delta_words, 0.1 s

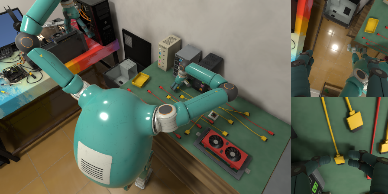R 195 914 790, -7 99 11, -81 0 -59, 37, tips 0 -28 130, 12 26 130, -12 26 130. L -400 502 867, 0 100 0, 91 0 -41, 126, tips 0 75 145, 12 -74 147, -12 -74 147. Base. Camera 1722, -3 79 62, 100 4 0

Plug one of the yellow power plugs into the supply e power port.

R down 8 away 1 tipaway 0 open 1t500500500i500500500m500500500 L right 0
